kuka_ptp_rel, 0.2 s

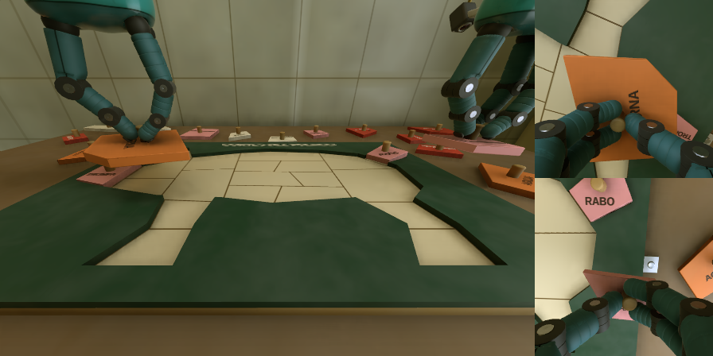R joints 111 85 -84 123 -78 82 -34, 414 -250 89, -1 -1 -100, 9 -100 1, 2, tips 0 -9 145, 12 8 147, -12 11 146. L joints 106 68 -71 124 99 -88 9, 401 149 89, 1 0 -100, -33 94 0, 1, tips 0 9 146, 12 -10 147, -12 -9 147. Torso joints 425. Base. Head 0 28. Camera 193 0 132, 88 0 -47, 0 -100 0

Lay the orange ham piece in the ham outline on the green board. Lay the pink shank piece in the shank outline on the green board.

R: PTP_REL {A1 1.47, A2 -5.29, A3 0.48, A4 5.24, A5 -0.64, A6 -1.06, A7 8.37}
R: GRIP(0.0)
L: PTP_REL {A1 1.66, A2 -9.49, A3 -0.55, A4 -5.37, A5 -1.18, A6 -1.23, A7 -2.40}
L: GRIP(0.0)
